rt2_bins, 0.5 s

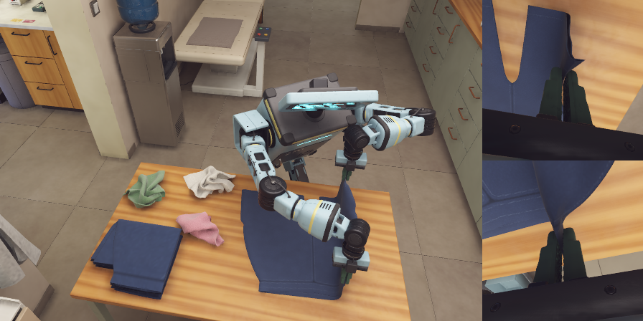R 706 -182 895, 21 -14 -97, 55 83 0, 4. L 374 32 995, 1 1 -100, 57 82 1, 4. Base. Camera 1111 -742 2033, -66 28 -69, 40 92 0

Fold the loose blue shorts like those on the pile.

0 128 128 128 128 128 128 255 128 128 128 128 128 128 255 92 72 131
